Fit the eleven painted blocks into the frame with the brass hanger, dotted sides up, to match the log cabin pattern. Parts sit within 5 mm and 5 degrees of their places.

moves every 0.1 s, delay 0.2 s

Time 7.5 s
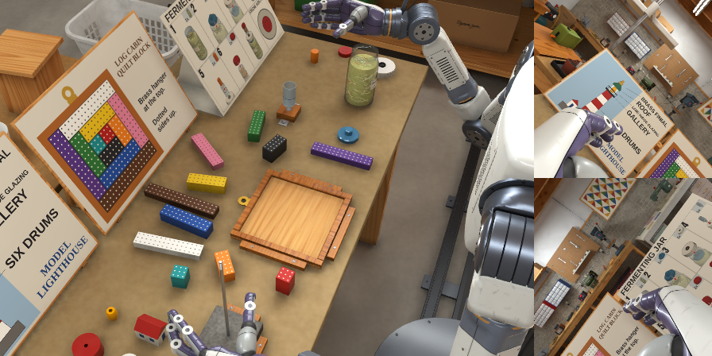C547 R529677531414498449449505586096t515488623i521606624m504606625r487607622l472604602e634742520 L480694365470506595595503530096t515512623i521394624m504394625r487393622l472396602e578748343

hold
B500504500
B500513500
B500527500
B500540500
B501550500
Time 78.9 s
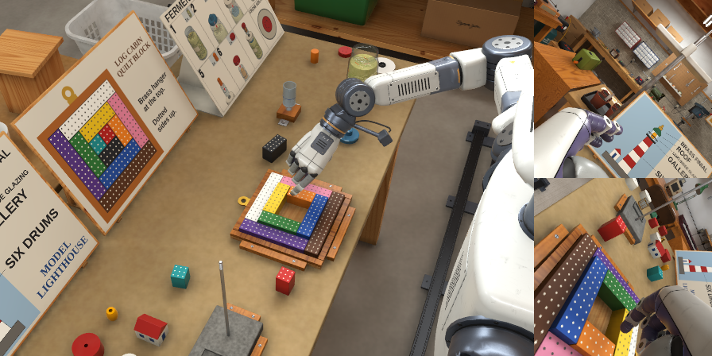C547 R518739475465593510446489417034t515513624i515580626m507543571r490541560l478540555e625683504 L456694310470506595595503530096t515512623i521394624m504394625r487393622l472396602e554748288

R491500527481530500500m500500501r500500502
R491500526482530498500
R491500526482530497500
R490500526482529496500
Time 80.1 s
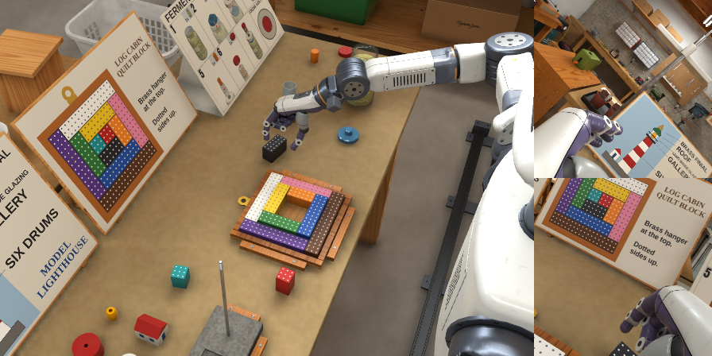C547 R507738504473593476408483535033t515514624i515580626m506543574r490540566l479539559e624683504 L456694310470506595595503530096t515512623i521394624m504394625r487393622l472396602e554748288

R496509510493512495500
R498507505
hold
hold
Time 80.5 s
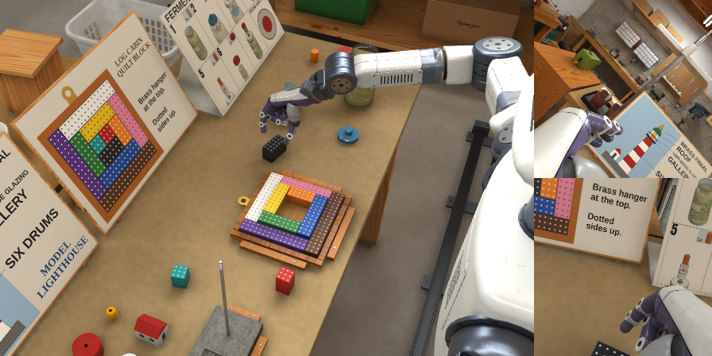C547 R504742511475591468422501562033t515514624i515580626m506543574r490540566l479539559e618687504 L456694310470506595595503530096t515512623i521394624m504394625r487393622l472396602e555747288

hold
R501508500t500505500i500495500
R502515500500501500500
R501517500t500505500i500495500
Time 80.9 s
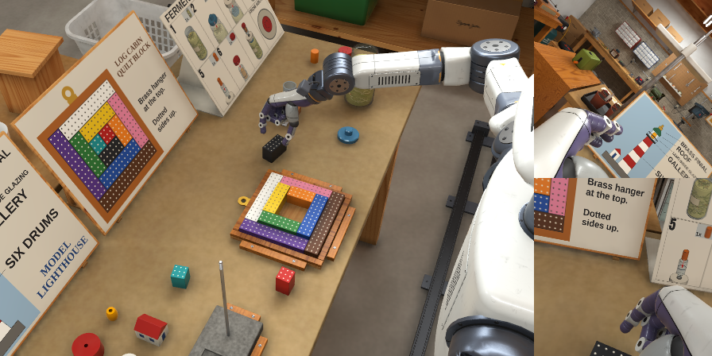C547 R504742511475592468422501562033t515514624i515580626m506543574r490540566l479539559e618687504 L456694310470506595595503530096t515512623i521394624m504394625r487393622l472396602e555747288

R501513500t500504500i500494500
R500507500t500504500i500494500
R500503500i500494500
Rt500504500i500494500
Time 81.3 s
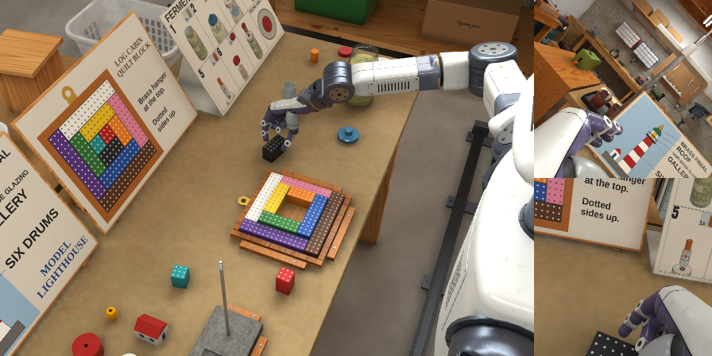C547 R505748511475591468422501563024t515520624i515573626m506543574r490540566l479539559e617689504 L456694310470506595595503530096t515512623i521394624m504394625r487393622l472396602e555747288

Rt500504500i500494500
Rt500504500i500494500
Rt500504500i500493500
Rt500503500i500495499
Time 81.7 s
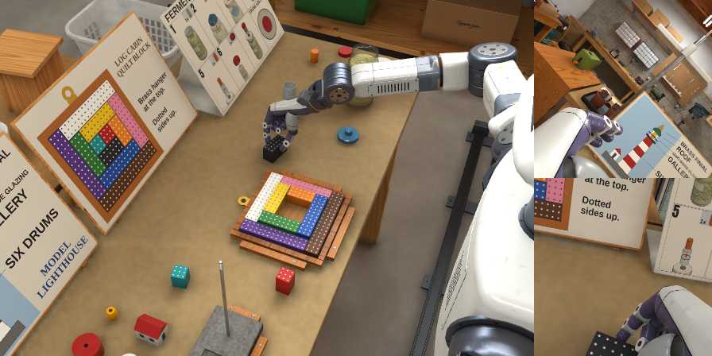C547 R505748511475591468422501563017t515524624i515567626m506543574r490540566l479539559e617689504 L456694310470506595595503530096t515512623i521394624m504394625r487393622l472396602e555747288

R500499500t500508498i501491497m500500498r500500498l500500499
R500493500t501514496i502486495m500500497r500500497l500500497
R500485498t501516496i502486495l501500497
R502473491500498500500t501517496i502485496m500500497r500500497
